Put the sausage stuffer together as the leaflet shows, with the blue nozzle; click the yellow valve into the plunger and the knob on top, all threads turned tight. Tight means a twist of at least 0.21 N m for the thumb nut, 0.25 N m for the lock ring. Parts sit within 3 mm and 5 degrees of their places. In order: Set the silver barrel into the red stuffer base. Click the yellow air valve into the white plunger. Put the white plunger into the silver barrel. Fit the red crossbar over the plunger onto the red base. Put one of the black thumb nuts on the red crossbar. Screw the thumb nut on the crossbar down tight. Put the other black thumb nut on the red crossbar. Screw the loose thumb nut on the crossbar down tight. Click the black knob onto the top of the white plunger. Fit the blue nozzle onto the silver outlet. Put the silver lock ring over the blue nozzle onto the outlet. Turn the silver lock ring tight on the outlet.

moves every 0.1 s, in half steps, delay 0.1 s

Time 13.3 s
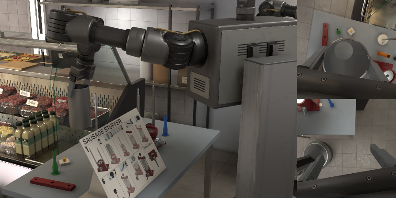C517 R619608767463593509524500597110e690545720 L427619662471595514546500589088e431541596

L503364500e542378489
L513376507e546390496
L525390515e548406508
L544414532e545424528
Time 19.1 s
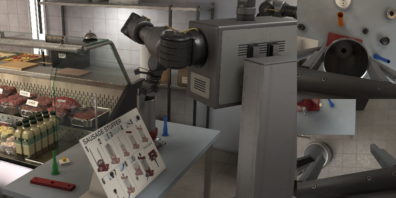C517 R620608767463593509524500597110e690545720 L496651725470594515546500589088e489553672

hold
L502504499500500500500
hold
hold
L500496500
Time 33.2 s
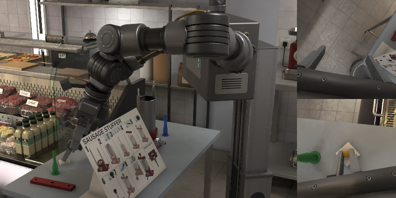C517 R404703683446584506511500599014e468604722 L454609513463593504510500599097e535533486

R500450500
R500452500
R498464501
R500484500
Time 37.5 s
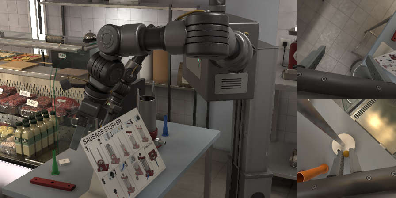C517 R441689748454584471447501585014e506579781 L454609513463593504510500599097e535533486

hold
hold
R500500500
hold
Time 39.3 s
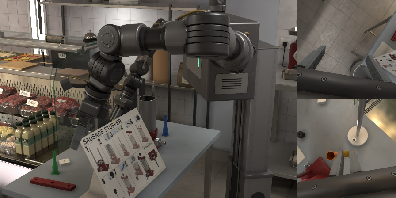C517 R456677740454584471446500584014e519571788 L454609513463593504510500599097e535533486

hold
R500500500
hold
B500500498
B500500489
B500500477
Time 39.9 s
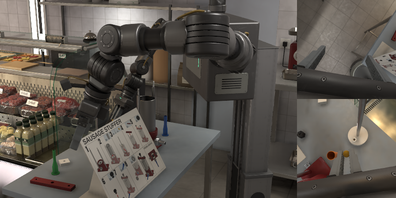C517 R457677740454584471446500584014e519571788 L454609513463593504510500599097e535533486

R501500502 L498500504 B500500464
R501500504 B500500453
L498498504 B500500443
R503500503 L498498504 B500500435
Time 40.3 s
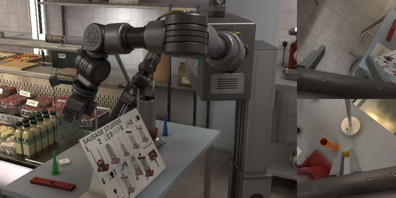C517 R467677751451584476455500589014e534571793 L442609525463593508520500598097e520533491

L500498503500502500500 B500500429
R503500500 B500500425
B500500422
R501500502500502500500 L500500500 B500500422
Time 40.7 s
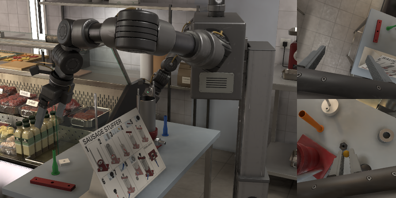C517 R493677771447584486474500597014e567571799 L422609556466593516540500591097e491533506

B500500423
B500500427
B500500433
B500500439
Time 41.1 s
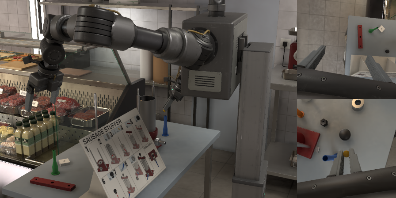C517 R526677787446584499497500600014e604571796 L407609593470593523560500580097e463533528

B500500448
R499500498 L500500497 B500500458
L500500497 B500500470
R496500498 L501500494 B500500482
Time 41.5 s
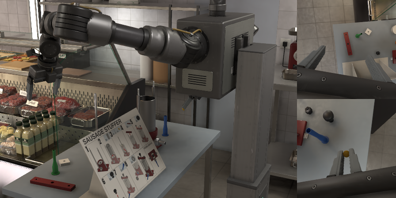C517 R551677793446584507513500599014e629571790 L402609621474593527572500569097e447533548

hold
R496498498500498500500 L498500494500498500500
hold
L500500500
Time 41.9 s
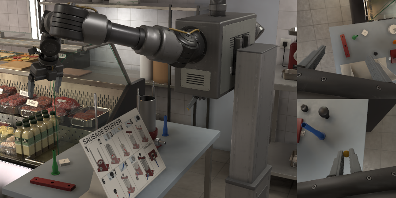C517 R555677794446584509517500599014e634571788 L402609626475593528574500567097e444533552

R500500500
hold
hold
hold
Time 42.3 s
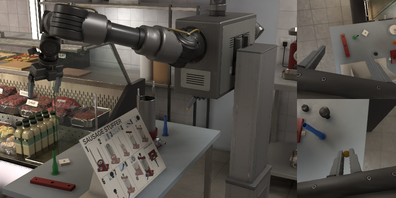C517 R555677794446584508516500599014e634571788 L402609626475593528574500568097e444533552

L502502509500502500460
L506504521500504500460
L511510542503510500460
L518514563503514500463
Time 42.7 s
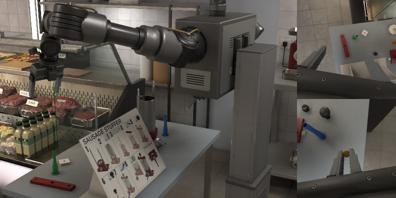C517 R555677793446584509516500599014e634571788 L402609627475593528574500567093e444533553

L525520588503520500500
L530524607504526502500
L534526622506530501500e474498585
L535528623506530501500
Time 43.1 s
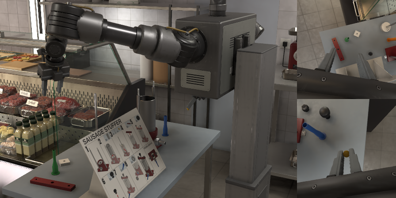C517 R555677794446584509516500599014e634571788 L407613643479592533582499557049e439534564

L537526625504530502500
L537528625504530502500
L537526625506530501500
L537528625506530501500
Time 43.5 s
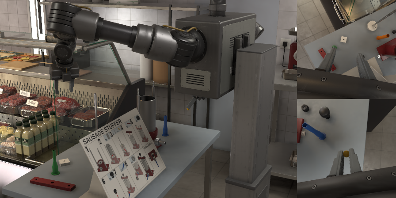C517 R555677794446584509516500599014e634571788 L413617665484591538591498541049e435535583

L535528623507530502500e499518604
L538528623507530502500e504522607
L537526622504530502500
L538526623504530502500
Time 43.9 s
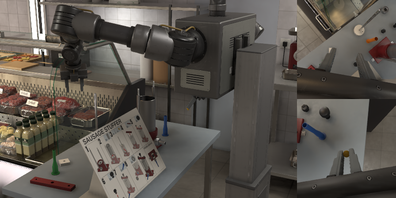C517 R555677794446584509516500599014e634571788 L421624693493589544598498518049e434539604

L535526623506530501500
L534528622506530501500
L534526619507528502500
L534524612505526503500
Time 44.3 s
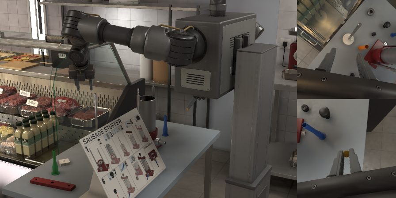C517 R555677794446584509516500599014e634571788 L428629717503588547600498498049e439546626

L530522597504524502500
L523516579504520502500
L516512554503514500500
L508506532
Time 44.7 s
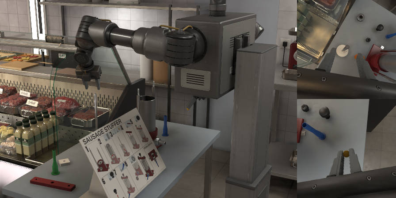C517 R555677794446584508516500599014e634571788 L434634737510587549598499481049e448553646

L503502513501502502500
hold
hold
hold
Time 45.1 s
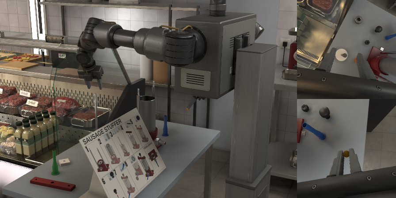C517 R555677794446584508516500599014e634571788 L435635742511587549597500478049e451555651

hold
L500504500
L500510500
L500522500
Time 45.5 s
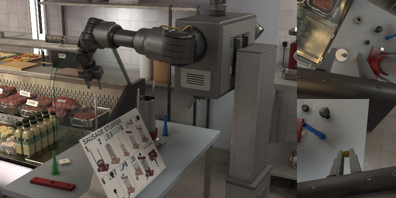C517 R555677794446584508516500599014e634571788 L435635742511586549597500478049e451555650

L500532503
L502546506
L503554507
L503558507
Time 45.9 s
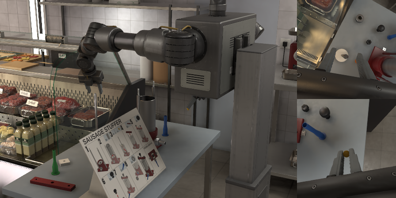C517 R555677794446584509516500599014e634571788 L435641742511586549597500478049e453559652

L502558509500500500500
L502552506
L501542504
L501528504
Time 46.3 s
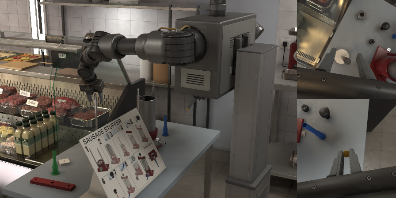C517 R555677794446584508516500599014e634571788 L436652744511587549597500478049e456568656

L500518503
hold
L502502499
hold
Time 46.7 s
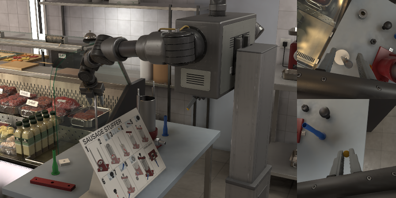C517 R555677794446584508516500599014e634571788 L436656744511587549597500478049e459572658

hold
hold
L500500500500500500460
L500500500500500500460
L500500500500500500460
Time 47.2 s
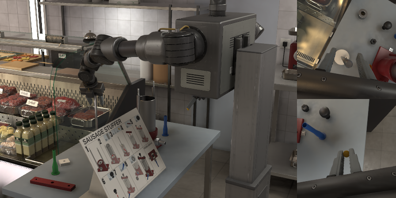C517 R555677794446584508516500599014e634571788 L436656744511587549597500478049e458572657

L500500500500500500460
hold
hold
hold
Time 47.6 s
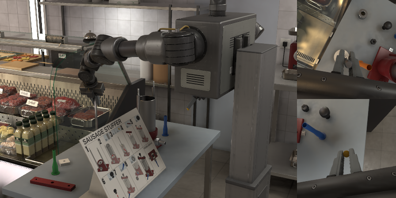C517 R555677794446584508516500599014e634571788 L436656744511587549597500478011e459572658

hold
L502494499
L502486499
L500468500
L499450498
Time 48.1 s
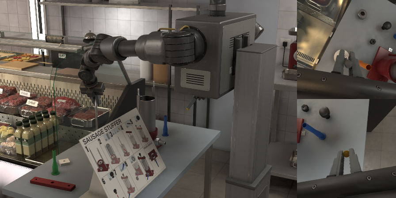C517 R555677794446584508516500599014e634571788 L436655744511587549597500478011e458571657

L499442498
L500452497
L502470499
hold
